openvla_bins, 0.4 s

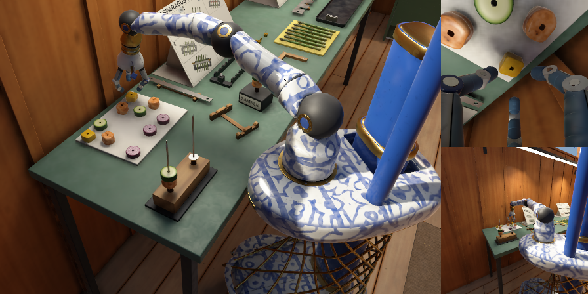R -319 -219 1409, -19 64 75, -95 -32 3, 52, tips 0 -34 146, 29 17 147, -29 17 146. Base. Camera 1676, 3 -74 -68

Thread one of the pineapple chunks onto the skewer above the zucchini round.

128 138 136 128 128 128 92 128 128 128 128 128 128 128 128 128 128 128 128
